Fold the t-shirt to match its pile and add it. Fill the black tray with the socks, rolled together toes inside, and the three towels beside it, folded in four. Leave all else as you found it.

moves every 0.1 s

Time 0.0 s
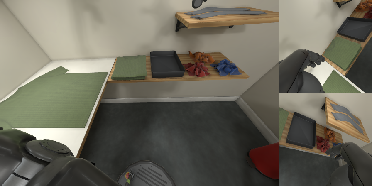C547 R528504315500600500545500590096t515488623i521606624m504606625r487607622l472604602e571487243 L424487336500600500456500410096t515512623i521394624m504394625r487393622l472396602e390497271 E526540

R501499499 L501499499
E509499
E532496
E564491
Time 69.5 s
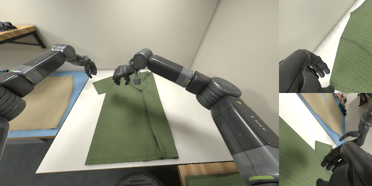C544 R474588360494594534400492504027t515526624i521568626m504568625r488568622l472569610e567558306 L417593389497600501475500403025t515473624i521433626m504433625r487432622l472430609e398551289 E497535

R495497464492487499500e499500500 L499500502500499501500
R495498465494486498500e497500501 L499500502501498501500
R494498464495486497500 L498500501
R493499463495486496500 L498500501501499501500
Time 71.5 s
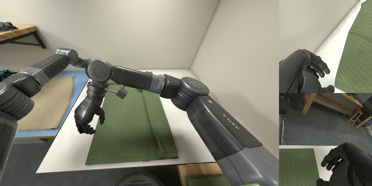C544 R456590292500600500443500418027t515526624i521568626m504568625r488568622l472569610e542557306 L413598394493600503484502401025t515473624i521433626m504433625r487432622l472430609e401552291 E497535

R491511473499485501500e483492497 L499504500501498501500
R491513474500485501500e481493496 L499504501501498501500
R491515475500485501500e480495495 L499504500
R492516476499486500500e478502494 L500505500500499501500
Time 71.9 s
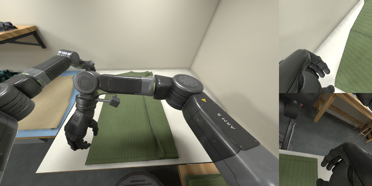C544 R452596282500600500461500408027t515526624i521568626m504568625r488568622l472569610e535554305 L412601394491600504486503401025t515473624i521433626m504433625r487432622l472430609e402553291 E497535

R492515479499487500500e479507494 L500504500501499501500
R494513482499489500500e482509494 L500503500501499501500
R495510486500491501500 L499502500500499501500
R497507490500494501500 L500500500500499501500
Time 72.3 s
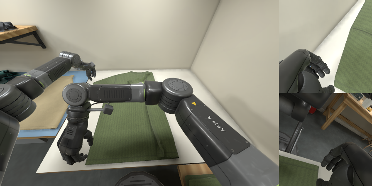C544 R449601275500600498476498403027t515526624i521568626m504568625r488568622l472569610e528557303 L411603395490599505488503401025t515473624i521433626m504433625r487432622l472430609e402554291 E497535

R499504494500497500500
hold
hold
hold
R501500498500499500500 L501500499
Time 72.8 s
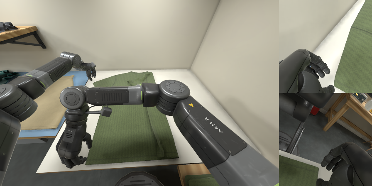C544 R449603273500600498479498402027t515526624i521568626m504568625r488568622l472569610e526558302 L411603395490599504488503401025t515473624i521433626m504433625r487432622l472430609e403554292 E497535

R501503498 L501503499
R500507498500498500500 L501507499500500499500
R499511498500497501500 L500509500
R499512498500497501500 L500511500500500499500
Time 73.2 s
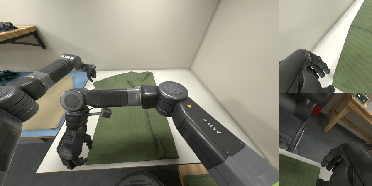C544 R448605273500600498481498402027t515526624i521568626m504568625r488568622l472569610e525560302 L411606396490599504488503401025t515473624i521433626m504433625r487432622l472430609e403556292 E497535

R499513498500497500500 L501511500500500499500
R499513498499497500500 L500511500
R499513498499496500500 L500512500500500499500
R500511498 L500511500501500498500
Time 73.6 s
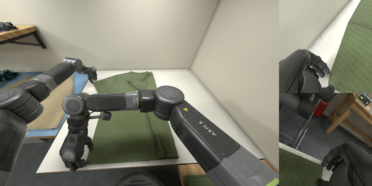C544 R447611273500600497486497401027t515526624i521568626m504568625r488568622l472569610e524563301 L411611396492600504488503401025t515473624i521433626m504433625r487432622l472430609e405559293 E497535

R500510498500497501500 L501509500
R500508498500497501500 L501507499
R500507498 L501506499500500500500
R500505499 L501505499
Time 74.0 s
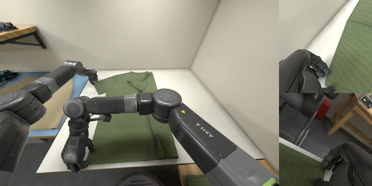C544 R447614272499600497490497401027t515526624i521567626m504568625r488568622l472569610e522565300 L411614397493600505488504401025t515473624i521433626m504433625r487432622l472430609e405561293 E497535

L500504499
R500503500t500502500 L500503499
R501502500t499502501 L500502499t502501501
R501501499t500503500i500498500r500496500l500496500
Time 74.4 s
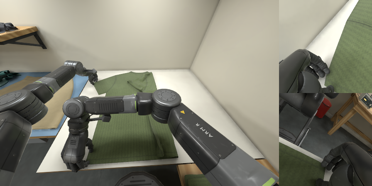C544 R446615273499600497490497401027t516526624i521567626m504568625r488568622l472569610e522566300 L411614397493600504488504401025t514473624i521433626m504433625r487432622l472430609e406561294 E497535

R501500499t500507499i500495499m500498500r500494500l500494500 L500501499
Rt500508498i500494499m500497500r500494500l500494500
Rt500505499i500497499m500498500r500496500 L500501499
Rt500501500i500499500m500499500r500497500l500498500 L501500498
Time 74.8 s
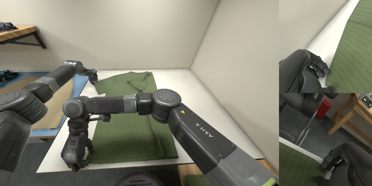C544 R447615272499600497490497401018t516531623i521563625m504565625r488562622l472564610e522566300 L411614397494600504488504401026t514474625i521433626m504433625r487432622l472430609e406561293 E497535

Rl500498500
Rt499499500 Lt502500500
Rr500499500 Lt502501500
Rm500499500
Rt499499500
Rt500500501 Lt501497500i500503500m500503500r500503500l500503500
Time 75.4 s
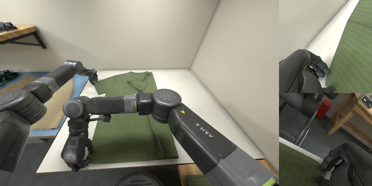C544 R447615272499600497490497401018t516530623i521562625m504565625r488559622l472561610e522566300 L411614397493600504488504401026t515474624i521433626m504433625r487432622l472430609e405561293 E497535

R501500500t500505500i500498500m500498500 Lt500495500i500506500m500505500r500505500l500505500
R501500501t501510498i500495499m500497499l500499500 Lr500505500l500506500
R501500501t501512496i500493498m500496499r500499500 Lt500495500i500506500m500505500r500505500l500506500
Rt501511496i500493498m500496499r500498500l500498500 L500500499t500496500i500506500m500505500r500505500l500506500
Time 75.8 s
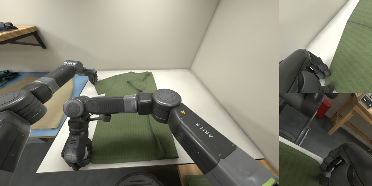C544 R447615273499600497490497401007t516538622i521558624m504562624r488559622l472561610e522566300 L411614397494600504488504401016t515469624i521439626m504438625r488437622l472437610e405561293 E497535

R501499501t500507498l500498500 Lt500495500i500506500m500505500r500505500l500506500
Rr500498500 Lt500495500i500506500m500505500r500505500l501506500
R501499501 Lt500495500i500506500m500505500r500505500l501506500
Rt500505499i500496499m500499500r500498500l500499500 Lt500495500i500507499m500505500r500505500l500506500
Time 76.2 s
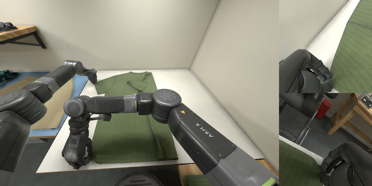C544 R447615273499600497490497401002t516541622i521557624m504559624r488557622l472559610e522566300 L411614397494600504488504401004t514464625i521446626m504444625r487443622l473444610e405561293 E497535

R501499501l500498500 Lt501494500i500507499m500505500r500505500l500506500
Rm500498500 Lt501494500i500506499m500505500r500505500l500505500
Rt500506498i499495499r500499500 Lt501493500m500505500r500506500
R501498500m500498500r500499500l500499500 Lt501494498m500501499r500505500
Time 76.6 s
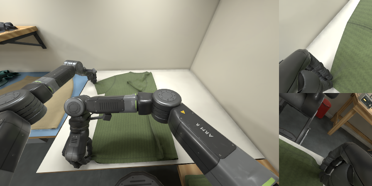C544 R447615274499600497490497401001t516541622i521557624m504558624r488555622l472557610e522566300 L411614397494600505488504401000t514462626i521449626m504449626r487450622l472450610e405561293 E497535

Ri499494499r500498500 Lt501488496i499507497m501502498
Rt500507498m500498500l500499500 Lt502482493i499510496m501504497
Ri500494498l501498500 Lt502480493i499511496
Ri500494498m500497499r500499500
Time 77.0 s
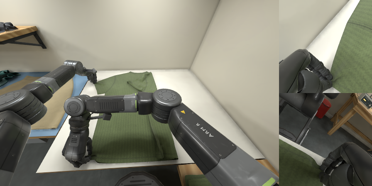C544 R447614274499600497490497401001t516541622i521556625m504557625r488553622l472556610e522566300 L411614397494600505488504401000t514461625i522450626m504450625r487453622l472451610e405561293 E497535

Rt501508497i500493498r500498500
Rl500499500
Lt503488495
Rt500509497 L501498498
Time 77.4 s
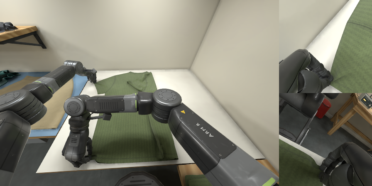C544 R447614274499600497490497401001t516540623i521556625m504556624r488551622l473554610e522566300 L411614397494600505488504401000t513455623i523453625m504450625r487453622l472451610e405561293 E497535

hold
hold
Ri499493497m501497499l500499500
hold
R501500500
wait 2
R501500499
L501499499
hold
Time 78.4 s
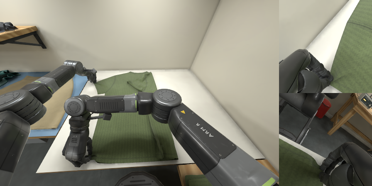C544 R447614274499600497490497401000t516541623i520556625m505556625r488551622l472553610e522566300 L411614397493600505488504401000t513455623i523453625m504450625r487453622l472451610e405561293 E497535

R501499499 L501497499
R501497499 L502494498
R502494499500500499500 L503489499501501500500
R502492499 L504485499
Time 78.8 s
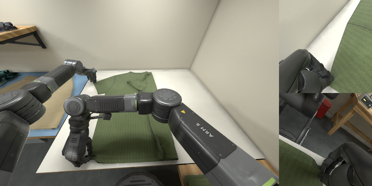C544 R447614274500600497490497401000t516541623i520556625m505556625r488551622l472553610e522565300 L411613397493600505488504401000t513455623i523453625m504450625r487453622l472451610e405560292 E497535

R502491499500499499500 L505483498501502500500
R502491499500499499500 L505482498501502500500
R502491499500500498500 L504482498502502500500
R502491499 L504482499502502499500
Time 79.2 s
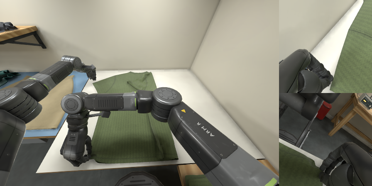C544 R448610274502600497490497401000t516541623i520556625m505556625r488551622l472553610e522564300 L413606397494600507485506401000t513455623i523453625m504450625r487453622l472451610e403558292 E497535

R502491499500500498500 L504483499t502497499i498500499m500501499r500496500l500496500
R502491498 L505483499501502500500
R502491498 L505484498501502500500i498501499m500502499
R502492498500500499500 L504485498501502500500t503496499i499503499
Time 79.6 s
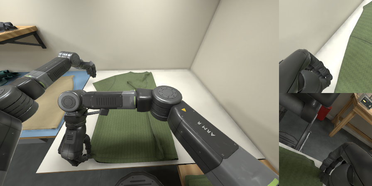C544 R448607273504600496490497401000t516541623i520556625m505556625r488551622l472553610e521562300 L414600397495599509483508402000t513455623i521449625m504449625r487449622l472447610e402555291 E497535

R502493499 L504488498501501500500t502499500i500502500m500502500
R502495499 L503490499501501500500m500501500
L502494499t502499499i500502499
R501498499 Lt501500500i500501500
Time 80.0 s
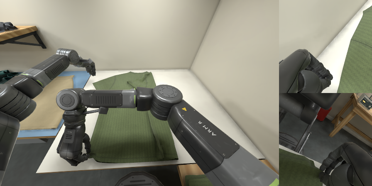C544 R449606273505600496490497401000t516541623i520556625m505556625r488551622l472553610e521561300 L415597397495599510482509402000t513456624i522450626m504449626r487449622l472447610e402554291 E497535

Lt501500500
Lt501500500i500499500
Li500499500
Lt501500499m499500500
Lt501500499i501498500
